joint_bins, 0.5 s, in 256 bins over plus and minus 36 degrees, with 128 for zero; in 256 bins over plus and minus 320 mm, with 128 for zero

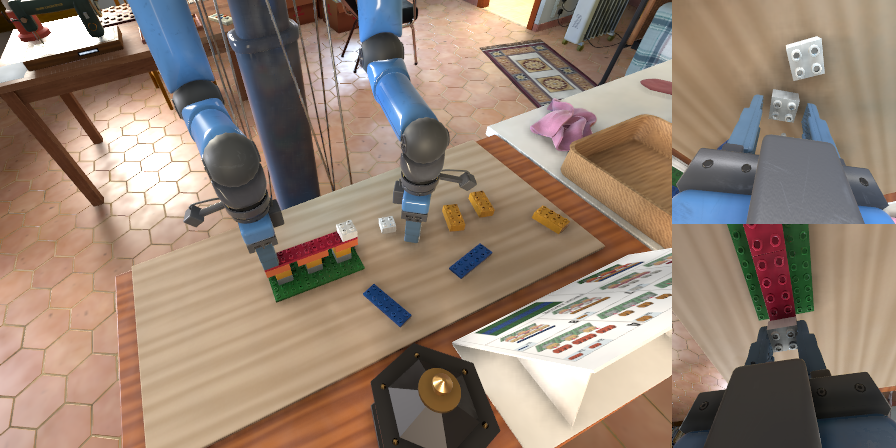R joints -3 0 108 0 -108 -85, 429 -200 903, 0 0 -100, 100 -5 0, 30. L joints -16 5 90 0 -96 -113, 455 108 839, 0 1 -100, -77 64 0, 48. Torso joints 762. Base. Camera 857 -210 1432, -62 22 -75, 41 91 -7

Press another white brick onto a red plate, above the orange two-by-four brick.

128 128 122 128 134 128 0 129 129 119 128 136 126 23 128 128 128 128
